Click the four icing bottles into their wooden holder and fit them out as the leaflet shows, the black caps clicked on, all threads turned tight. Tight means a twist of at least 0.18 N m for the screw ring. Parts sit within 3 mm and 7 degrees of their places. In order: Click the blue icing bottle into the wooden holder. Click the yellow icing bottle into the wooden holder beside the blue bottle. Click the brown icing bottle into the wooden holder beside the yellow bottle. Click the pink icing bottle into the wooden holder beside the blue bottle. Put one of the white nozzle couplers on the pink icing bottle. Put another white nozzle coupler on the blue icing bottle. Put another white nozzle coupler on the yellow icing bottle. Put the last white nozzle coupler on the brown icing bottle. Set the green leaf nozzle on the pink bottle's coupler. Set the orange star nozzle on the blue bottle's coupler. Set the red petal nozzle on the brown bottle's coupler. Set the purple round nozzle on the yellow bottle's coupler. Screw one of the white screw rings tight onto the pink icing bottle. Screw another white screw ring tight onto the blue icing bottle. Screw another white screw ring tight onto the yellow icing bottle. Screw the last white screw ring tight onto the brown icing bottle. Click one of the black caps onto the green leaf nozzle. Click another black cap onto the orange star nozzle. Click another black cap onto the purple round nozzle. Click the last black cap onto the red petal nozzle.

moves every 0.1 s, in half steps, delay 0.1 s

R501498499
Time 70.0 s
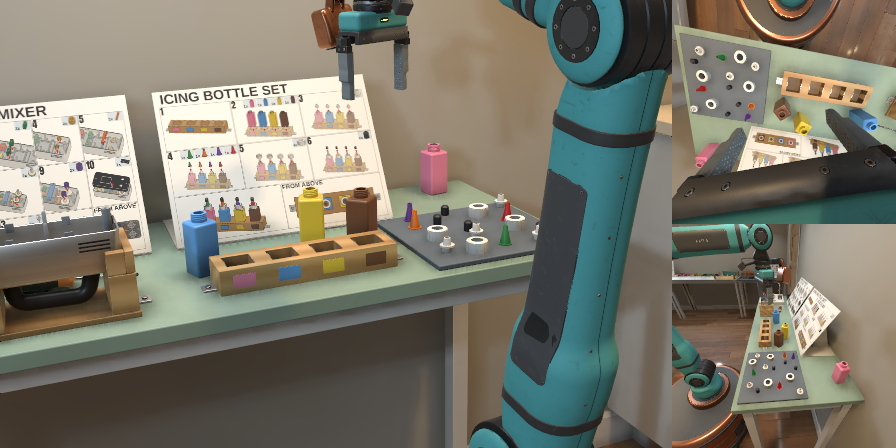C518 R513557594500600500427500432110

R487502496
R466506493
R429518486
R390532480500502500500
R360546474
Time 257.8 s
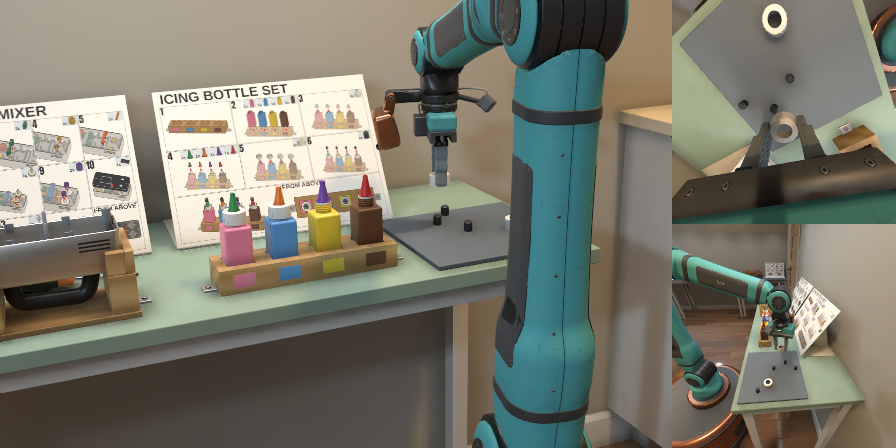C518 R540601620500600501510501400034

R373430396497370500500
R372432394499370501500
R373436393499370501500
R373440393499370501500
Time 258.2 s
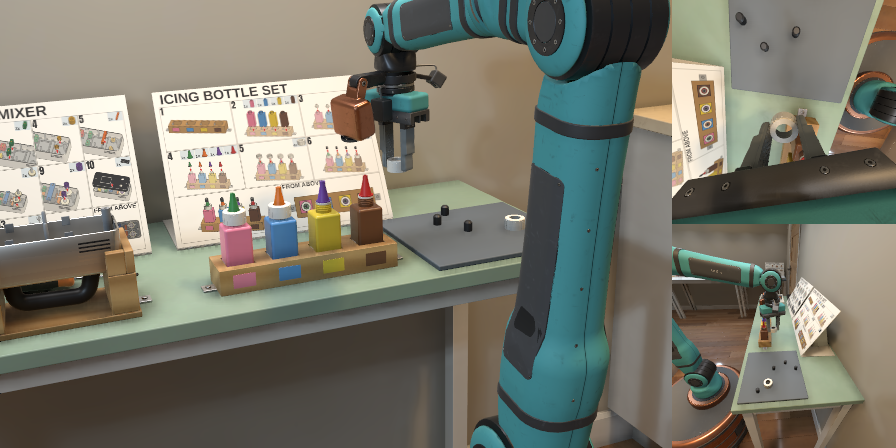C518 R517589602501600501578500438034

R374448397499370501500
R382458401497372500500
R401476419497384500500
R427494438497400500500
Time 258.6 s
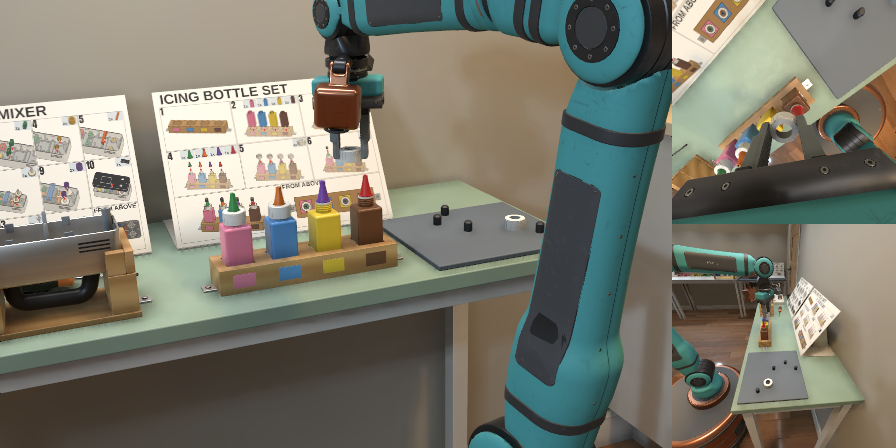C518 R498581586501600501600499504034

R456512462499430501500
R479522481499458501500
R493524493499480501500
R500522497
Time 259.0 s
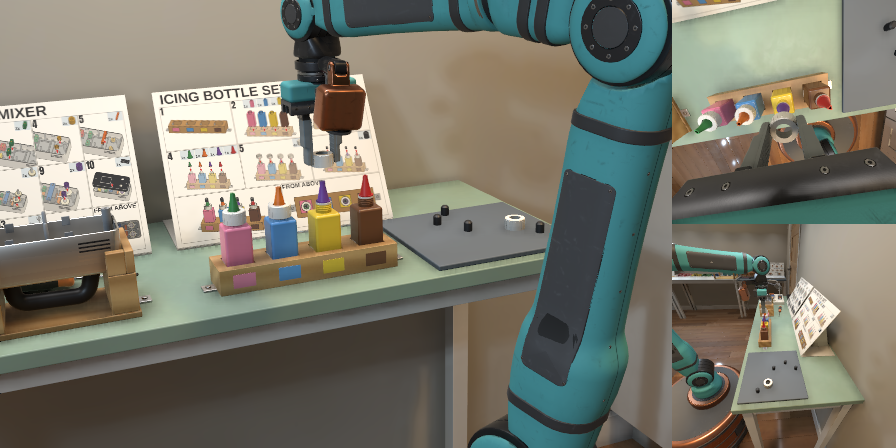C518 R490582580500600500592500540034

R501518499
R501512499
hold
R500502500
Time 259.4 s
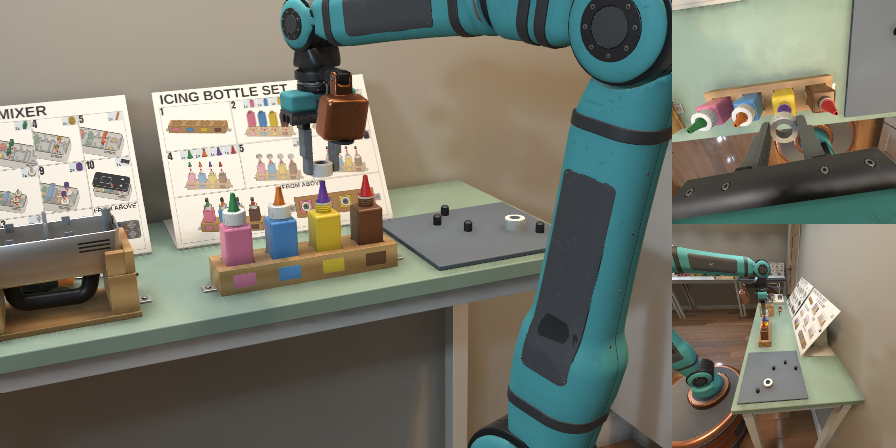C518 R490585580500600500590500543034

hold
hold
R501498499
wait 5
R503512500
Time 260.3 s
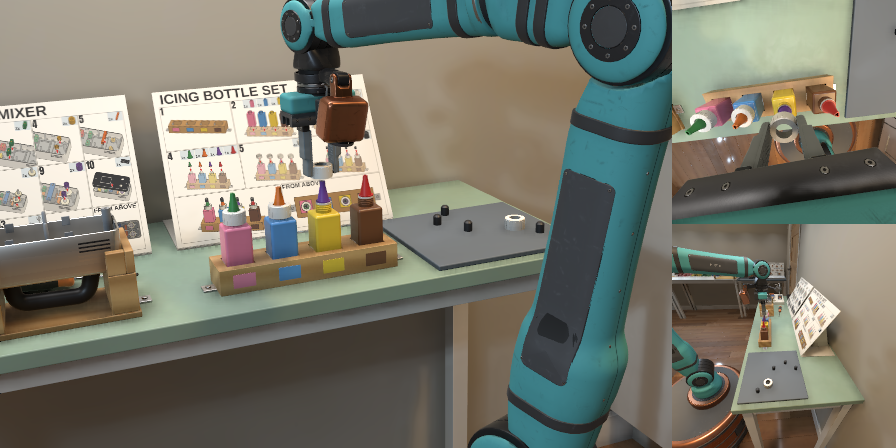C518 R490586580500600500590500543034

R504524498
R503538497
R503542497
R501540499
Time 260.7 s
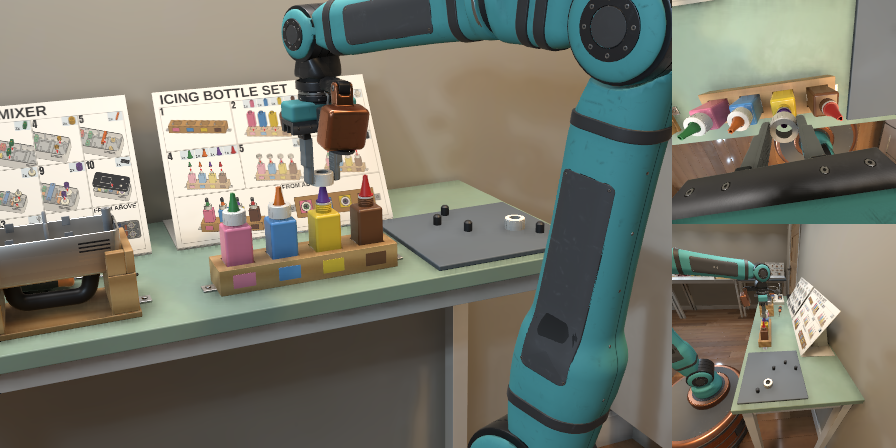C518 R490590580500600500590500543034

R501534499
R501526499
R501518499
R501514499
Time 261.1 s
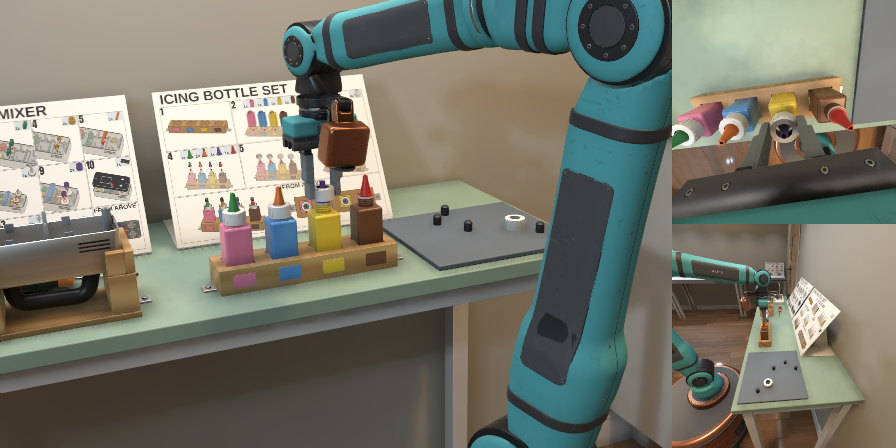C518 R490595580500600500590500543034

R501510499
R501508499
R500506500
hold
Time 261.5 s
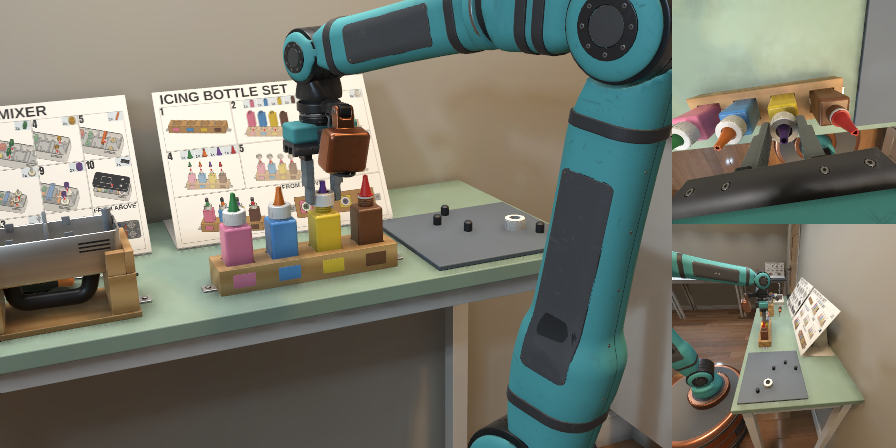C518 R490597580500600500590500543034

hold
R501502499500526500500
R501502499500556500500
R501502499500594500500
R501502499500622500500
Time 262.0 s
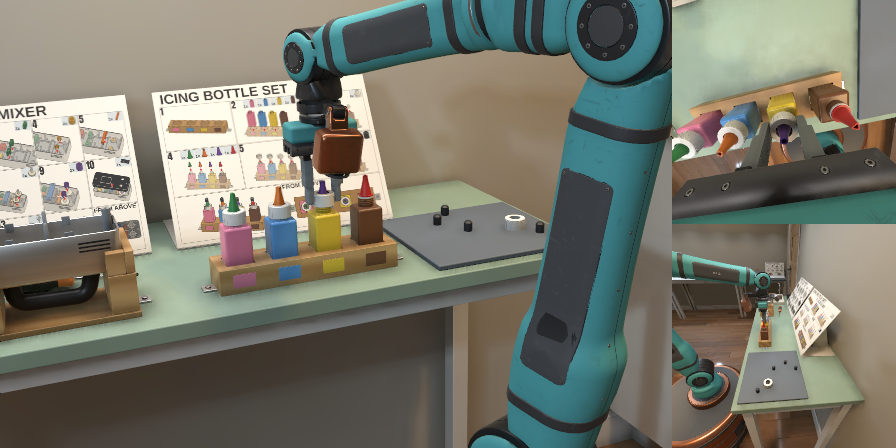C518 R490597580500600500596500528034

R501502499500638500500
R501502499500646500500
R501502499500648500500
R501502499500650500500
